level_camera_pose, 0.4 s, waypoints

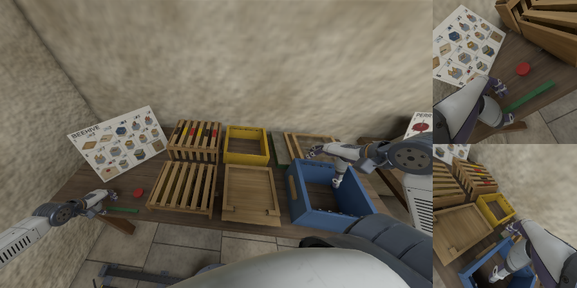R 350 405 275, 0 100 0, -30 0 96, 96, tips 15 -12 123, 21 106 124, 4 106 125, -13 107 122, -28 104 102. L -504 691 266, 0 100 0, -10 0 -100, 42, tips 15 -18 124, 24 -76 125, 6 -76 125, -10 -40 66, -21 -39 60. Base. Head -17 46. Camera 743, 0 72 70, 100 0 0
R588601319500600500470500596096t500500500i500500500m500500500r500500500l500500500 L374673316500600500490500400042t500500500i500500500m500500500r500500500l500500500 B500500500 E500500

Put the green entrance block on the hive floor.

L374674316500600500490500400036t500496500i500505500m500505500r500500501
